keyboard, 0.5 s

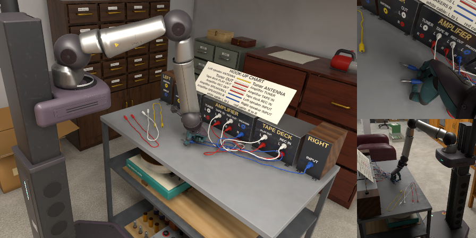R 100 699 1117, -20 97 16, 63 0 77, 14, tips 17 26 107, 18 67 108, 6 43 75, -10 40 66, -21 39 60. Base. Camera 697, 3 46 89, 100 -6 0

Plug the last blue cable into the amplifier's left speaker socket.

> f1 index -1 1 0
